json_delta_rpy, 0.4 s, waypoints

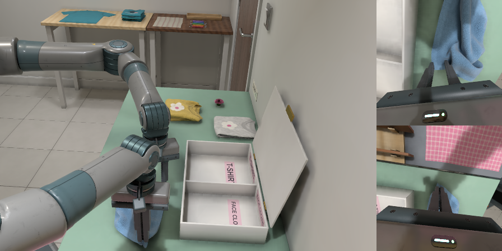R 640 -163 40, 0 0 -100, -100 1 0, 4. L 650 37 15, 0 0 -100, -94 -33 -1, 34. Base. Camera 747 -707 723, -1 84 -54, 100 3 4

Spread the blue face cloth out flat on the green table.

{"right": {"position": {"x": 0.7, "y": 0.0, "z": -0.8}, "rotation": {"roll": 0.0, "pitch": 0.0, "yaw": 0.2}, "grip": 0.00}, "left": {"position": {"x": 0.1, "y": -0.2, "z": -4.7}, "rotation": {"roll": 0.0, "pitch": 0.1, "yaw": 0.0}, "grip": 0.24}, "base": {"forward": 0.0, "left": 0.2, "turn_left": 0.0}}
